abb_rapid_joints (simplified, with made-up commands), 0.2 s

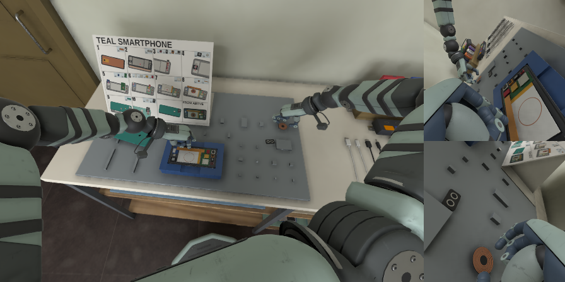R joints 126 60 3 82 -3 -37 -100, 472 -436 27, 1 0 -100, 63 78 1, 22, tips 13 15 91, 13 63 92, 6 37 62, -8 34 55. L joints 110 3 19 83 -39 -29 -78, 464 -50 67, -5 -28 -96, 21 94 -28, 0, tips 18 -37 67, 15 -39 104, 5 -36 63, -8 -34 56. Torso joints 759. Base. Head -18 57. Camera 121 -24 629, 51 -16 -84, -31 -95 0
T_ROB_R: MoveAbsJ [126.3,60.4,3.1,82.3,-3.4,-36.8,-100.4], v10, fine, tool0;
T_ROB_R: g_MoveTo 22.1;
T_ROB_R: Set_thumb [13.1,15.3,90.8];
T_ROB_R: Set_index [13.4,63.4,91.7];
T_ROB_R: Set_middle [5.5,36.6,62.5];
T_ROB_R: Set_ring [-8.3,33.8,55.5];
T_ROB_L: MoveAbsJ [109.6,2.8,19.3,83.1,-39.4,-28.7,-78.2], v10, fine, tool0;
T_ROB_L: g_MoveTo 0.0;
T_ROB_L: Set_thumb [17.8,-36.8,67.5];
T_ROB_L: Set_index [14.9,-38.5,104.1];
T_ROB_L: Set_middle [5.2,-36.3,62.7];
T_ROB_L: Set_ring [-8.2,-33.7,55.7];
Set_torso [759.4];
Set_base [0.0,0.0,0.0];
Set_head [-17.8,57.3];

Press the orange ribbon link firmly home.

T_ROB_R: MoveAbsJ [126.1,60.3,3.3,82.4,-3.4,-36.6,-100.2], v10, fine, tool0;
T_ROB_R: g_MoveTo 22.5;
T_ROB_R: Set_thumb [13.1,15.1,90.8];
T_ROB_R: Set_index [13.4,64.0,91.9];
T_ROB_R: Set_middle [4.7,36.8,62.4];
T_ROB_R: Set_ring [-8.3,33.7,55.1];
T_ROB_L: MoveAbsJ [109.5,2.9,19.2,83.0,-39.5,-28.8,-78.2], v10, fine, tool0;
T_ROB_L: Set_thumb [17.8,-37.2,67.3];
T_ROB_L: Set_index [14.7,-39.7,105.1];
T_ROB_L: Set_middle [4.8,-36.2,62.3];
T_ROB_L: Set_ring [-8.3,-33.8,55.9];
Set_head [-17.6,57.3];
